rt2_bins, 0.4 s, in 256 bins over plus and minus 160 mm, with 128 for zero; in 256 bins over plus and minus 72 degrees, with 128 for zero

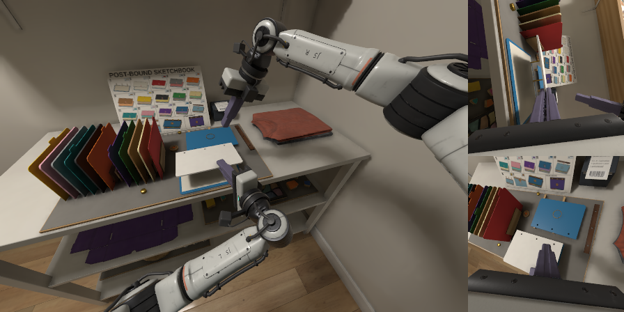R 626 -11 177, 20 40 -89, 37 -87 -31, 0. L 522 9 81, 89 42 -14, 14 3 99, 3. Base. Camera 154 -6 438, 75 -5 -66, -7 -100 0

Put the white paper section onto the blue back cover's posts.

0 128 128 128 128 128 128 255 127 128 123 128 128 127 255 128 128 128
